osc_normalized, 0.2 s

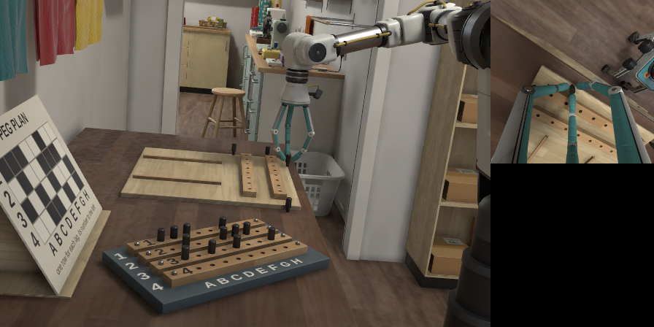R 371 -552 42, 0 0 -100, -12 99 0, 18, tips 0 -14 199, 14 8 199, -14 8 199. Base. Camera 471 1026 453, 1 -96 -27, -100 -3 9

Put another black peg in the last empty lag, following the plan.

[0.000, 0.000, 0.000, 0.000, 0.000, 0.000, 0.87, 0.000, 0.006, 0.000, -0.006, -0.006, 0.000, 0.009, -0.006, 0.000, 0.000, 0.000, 0.000]
